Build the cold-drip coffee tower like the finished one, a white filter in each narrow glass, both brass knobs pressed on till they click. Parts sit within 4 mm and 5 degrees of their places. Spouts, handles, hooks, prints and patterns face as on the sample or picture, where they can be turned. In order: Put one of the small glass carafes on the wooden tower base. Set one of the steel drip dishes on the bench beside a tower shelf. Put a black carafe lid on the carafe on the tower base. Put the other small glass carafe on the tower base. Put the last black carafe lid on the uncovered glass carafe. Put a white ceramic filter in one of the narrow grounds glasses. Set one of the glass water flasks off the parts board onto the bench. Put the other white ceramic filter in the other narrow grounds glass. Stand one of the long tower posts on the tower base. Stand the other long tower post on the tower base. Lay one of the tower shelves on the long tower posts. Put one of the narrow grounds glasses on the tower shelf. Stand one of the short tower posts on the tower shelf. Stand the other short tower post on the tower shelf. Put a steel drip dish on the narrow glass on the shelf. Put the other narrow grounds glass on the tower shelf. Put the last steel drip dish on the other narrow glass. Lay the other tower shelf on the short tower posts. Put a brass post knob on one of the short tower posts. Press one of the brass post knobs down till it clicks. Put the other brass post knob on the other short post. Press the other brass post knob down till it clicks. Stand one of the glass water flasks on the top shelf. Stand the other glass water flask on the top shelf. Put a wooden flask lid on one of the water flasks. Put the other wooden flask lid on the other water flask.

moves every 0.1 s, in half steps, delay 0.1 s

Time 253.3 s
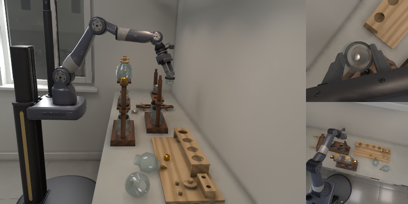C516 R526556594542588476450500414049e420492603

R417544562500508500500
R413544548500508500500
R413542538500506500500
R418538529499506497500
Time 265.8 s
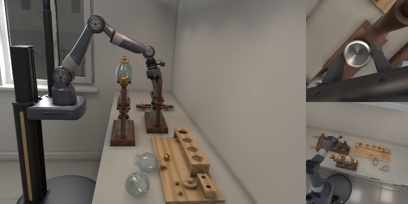C516 R511580603531594486458500409051e417490605

R499500497
hold
R498496499
R493484502
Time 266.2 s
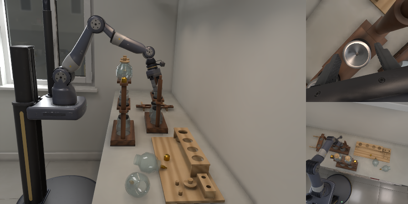C516 R511580603531594485458500409067e417490605

R488470504
R482458511
R476454519500498500500
R473468535500492500500
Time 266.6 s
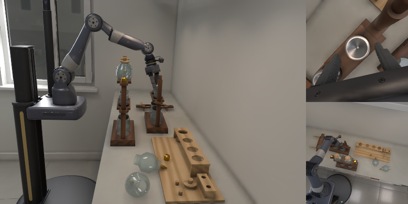C516 R508574605531594486458500409067e413487605

R469490553501486498520
R464506574501480498500
R458514591499476497500
R456518597499476497500
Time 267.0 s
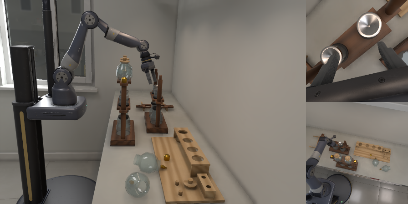C516 R501572618534594489469500405083e407484608

R455518599501476498500
R462524597500476500500
R468532599502476501500
R479540597501478503500
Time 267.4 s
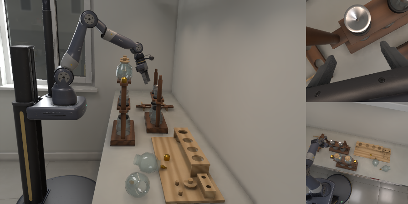C516 R493577640536593495487499401087e403483614

R487546597501480503500
R500554593501482504500
R510560586502486507500
R519566579501488509500
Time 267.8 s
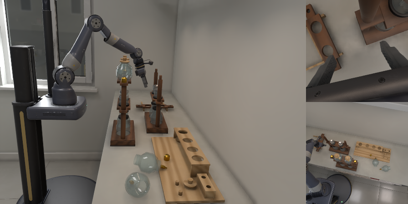C516 R491588661534594500501499400087e408488624

R527570575501490509500
R532570572501492509500
R533570571501492509500
R531570568501494509500
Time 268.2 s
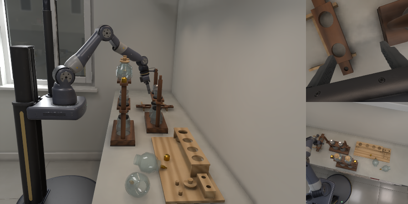C516 R498604678527596502508500400087e421501636

R532570566499494510500
R532564562499494508500
R527556556500494506500
R519542543501494504500
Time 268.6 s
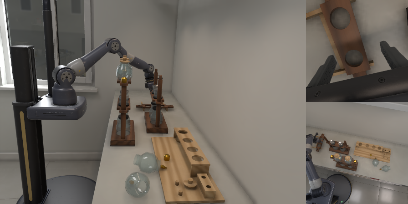C516 R505619693520598502513500401087e431520646

R512526525501496503500
R506508508
R500502500
hold
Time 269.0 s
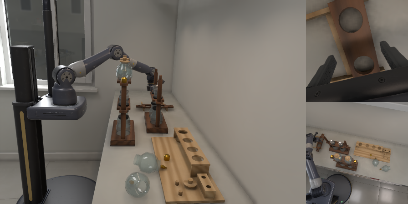C516 R507624698517598503515500401087e435531651

hold
R499508497500502500500
R501518498
R503530497
R503538497
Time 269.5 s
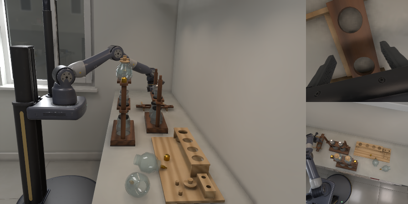C516 R507626698517598502514500401087e436533651

R505540498
R504536499
R503526499
R501516498502500501477
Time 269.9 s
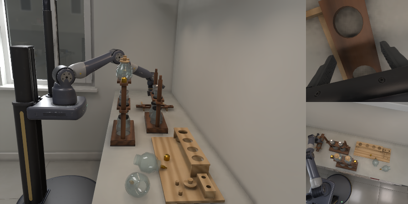C516 R509635698517598502514500401087e438539652

R501508498
R501504498500500500500
hold
hold
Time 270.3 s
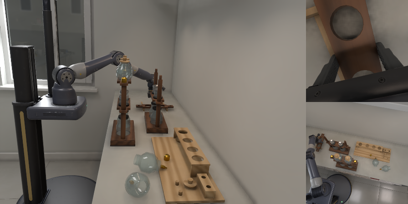C516 R509637698517599503514501401071e438541652

R499484497
R497466497500502500490
R487442494500504500500
R471426486500508500500
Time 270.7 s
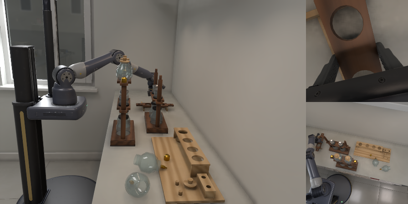C516 R509633697517599503513500401071e438539652

R453420475500516500500
R435424467500524500500
R426428462500526500500
R425426461500526500500
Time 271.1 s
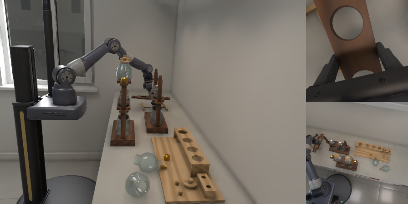C516 R498617692518598501500501400071e430520648

R425428461500526500500
R426428462497526501500
R427426460497528501500
R428426458499528502500
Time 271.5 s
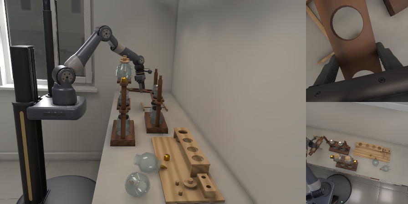C516 R482602684518598497480500402071e418502641

R432424451501528503500
R439422445501530503500
R450420438501534504500
R463424434502534507500
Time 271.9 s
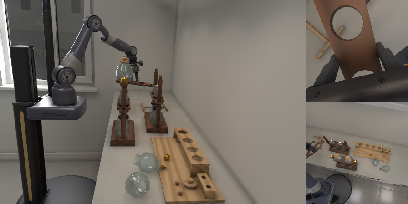C516 R468586673516599494459501409071e404488631

R483426426505536510500
R502430420505536510500
R519432415504536506500
R529438415501534503500
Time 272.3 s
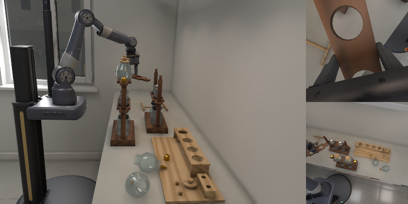C516 R466570657508600494436500423071e396481620

R536442413499536502500
R543446413498536499500
R547448413497534497500
R548450415494534498500
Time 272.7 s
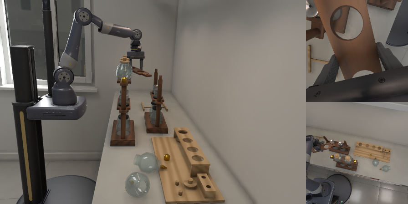C516 R474558639506600493418500443071e395480613

R548450415494534498500
R550450416494534498500
R550452416494534498500
R550454418494534498500
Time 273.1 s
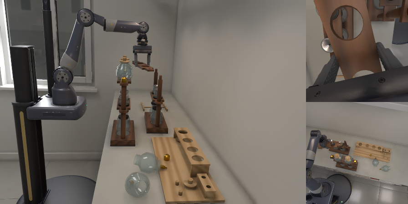C516 R485547621504599488406500466071e400481609

R546454421494532498500
R539458429494528498500
R528470448496520499500
R518480466498512499500
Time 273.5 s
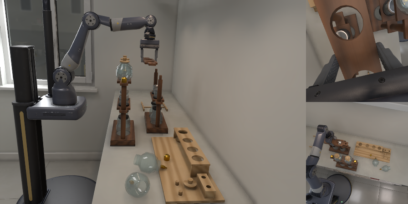C516 R495538605502599484401500488071e409485606

R506490483498506499500
R500496494
hold
hold
hold
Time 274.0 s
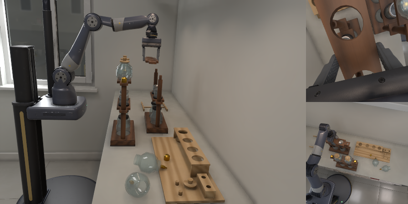C516 R497537602501598482400500492071e412487605

hold
R497498501
hold
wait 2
R504508506
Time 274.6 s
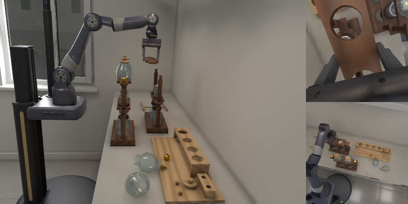C516 R497537602501598482400500492071e412487605

R513516517
R524528529
R531534538
R536540544
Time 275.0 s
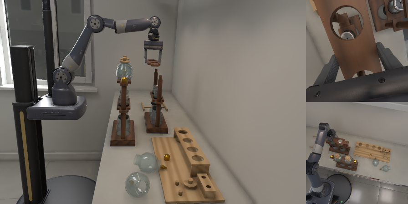C516 R501541607501598482400500492071e416489606

R536540542
R530538536
R521536526503500499500
R510526514
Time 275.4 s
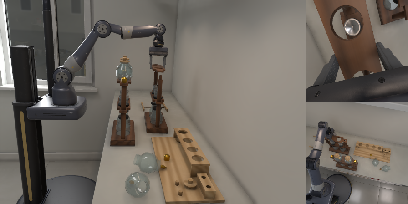C516 R508550616501598482400500492071e424495611

R501518503
R498516499
R497518497
R497524497
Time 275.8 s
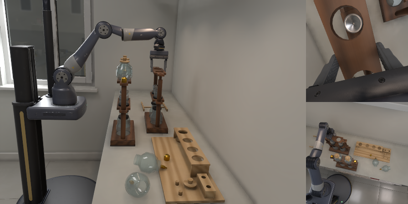C516 R509555617502599483400500492071e425497611

R497526497
R497522497
R497514497
R496506499
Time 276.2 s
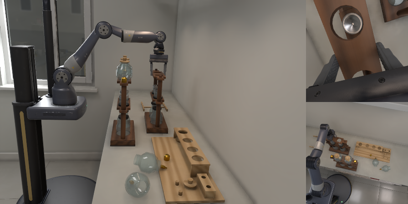C516 R509560617502599483400500492071e426497611

hold
hold
R496504499499500502514
hold
hold
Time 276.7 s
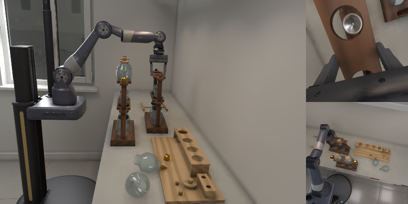C516 R509561617502599483400501492072e425496611

hold
R498496499
R497482501
R499466504
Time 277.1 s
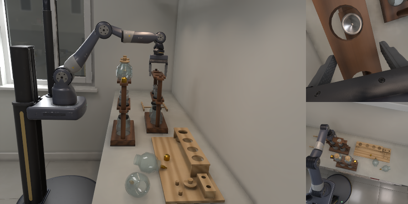C516 R509561617501599483400500492085e426497612

R498448512498496499500
R497440520494488498500
R498446529488480498500
R498458535484472497467
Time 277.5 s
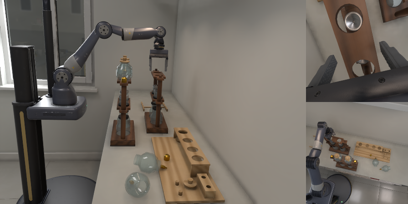C516 R509551620503598481401500488085e425497613

R499468540482468496500
R500470538483468494500
R502472537483468494500
R502476532486472493500
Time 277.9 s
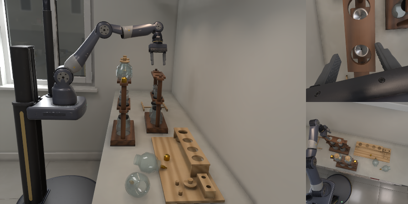C516 R509544628511595470406500466063e423496619

R500482523491480495500
R497488514495486496500
R499494504496494499500
hold
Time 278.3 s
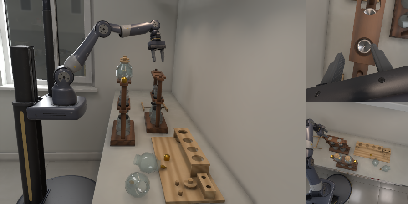C516 R510540634520592465413500451052e420495622

hold
hold
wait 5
B500499500
B500494500
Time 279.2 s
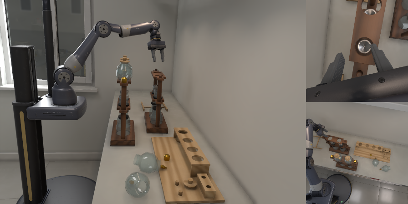C516 R510540634520591465413500451052e421495623

B500487500
R498498493 B500479500
B500472500
B500466500
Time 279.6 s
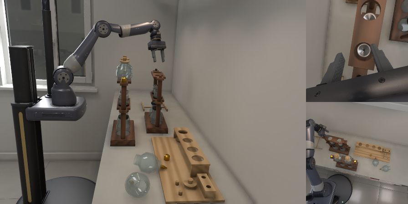C516 R510540629520591465413500451052e421495618

B500460501
B500455501
B500448501
B500444500
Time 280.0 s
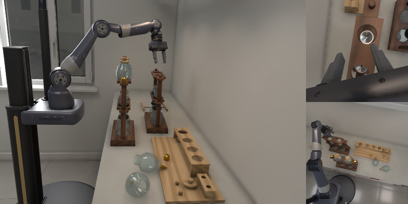C516 R512540613520591465413500451052e423495601

B500440500
B500436500
B500433501
B500431501
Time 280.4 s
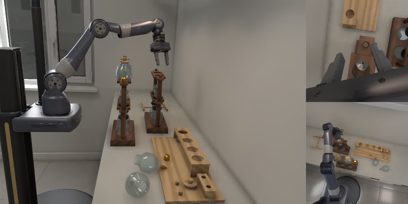C516 R515540590520591465413500451052e426495575

B500428501
B500427500
B500429500
B500429501
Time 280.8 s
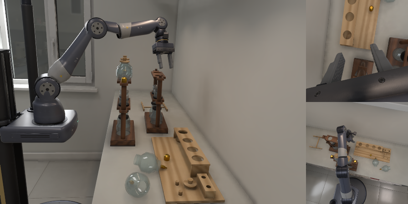C516 R519540556520591465413500450052e429495544

B500430501
B500431501
B500435500
B500436500
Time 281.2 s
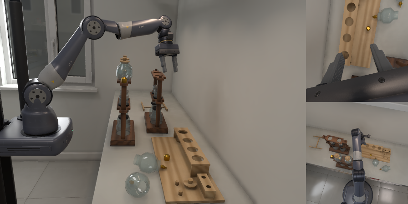C516 R522540526520591465413500450052e433495514

B500440500
B500446501
B500451501
B500455500
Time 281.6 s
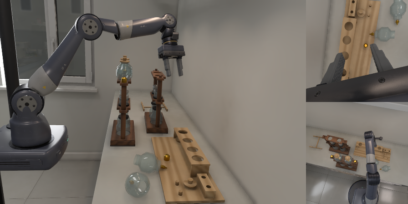C516 R525540500520591465413500450052e436495488

B500462500
B500468500
B500475501
B500482500
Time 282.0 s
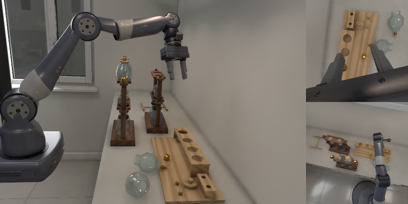C516 R527540483520591465413500450052e438495471

B500489500
hold
hold
hold
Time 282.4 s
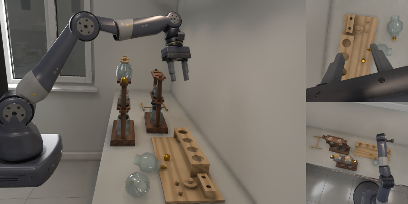C516 R528540478520591465413500450052e439495466

R499508504498496499500
R501518509495492496500
R506534519490484492500
R510548527486478491500
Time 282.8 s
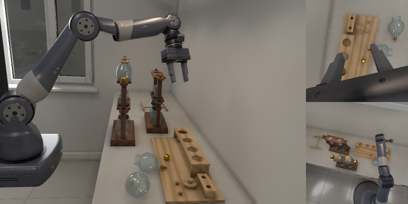C516 R528542479522591464415500447052e438495467

R512562532485474488500
R512568534486472487500
R510570533488470487500
R510572533489468488500
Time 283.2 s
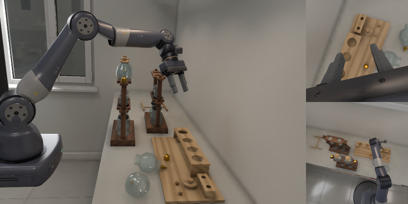C516 R531553485534585460424500435052e436495470

R510576533489468488500
R507576530492468487500
R505582529494466487500
R506580525495466490500
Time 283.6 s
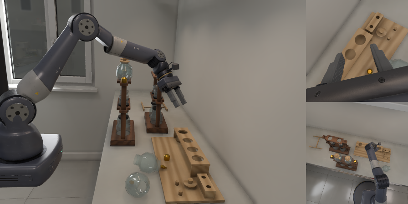C516 R534572494553576464444500417052e435496474

R504584525496466492500
R500586523498464493500
R498582525499464491500
R496580530499466489500
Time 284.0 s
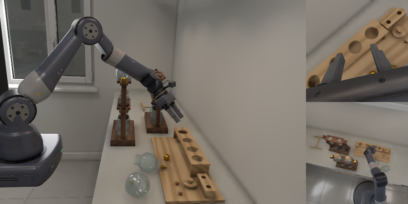C516 R535590500566571477467500405052e438499477

R493576538498466489500
R489570543498468487500
R487564550500470483500
R485560556500470481500
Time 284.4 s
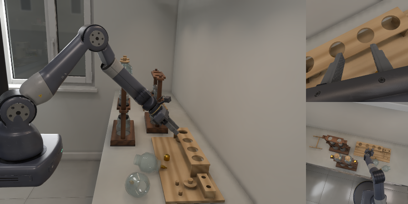C516 R534607508576565493492500400052e443506481

R483552562501470479500
R481548567503472478500
R479538567504476476500
R481528561505480479500
